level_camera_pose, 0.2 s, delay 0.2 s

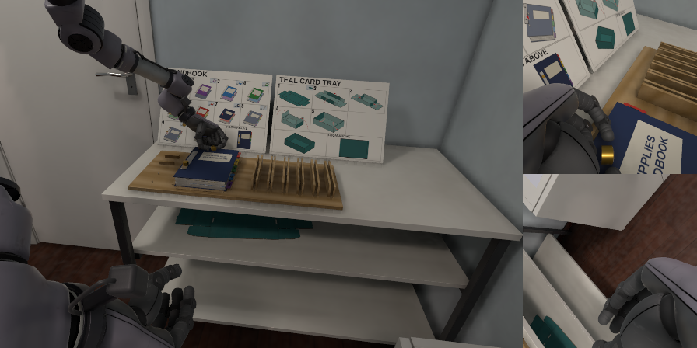R -88 307 265, 15 23 96, 33 91 -27, 16, tips 15 31 124, 22 62 125, 5 62 125, -12 63 122, -31 63 109. L -141 437 950, 27 74 -61, -82 -16 -55, 15, tips 15 -26 108, 23 -67 110, 5 -44 74, -11 -40 66, -27 -38 59. Base. Camera 491, 2 48 88, 100 -5 0
R478577316515523596533591473016t500500500i500500500m500500500r500500500l500500500 L465609487527574439418484445015t500500500i500500500m500500500r500500500l500500500 B500500500

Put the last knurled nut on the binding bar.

Ri500501500m500500501 L465607488515594468420492440015i499500500
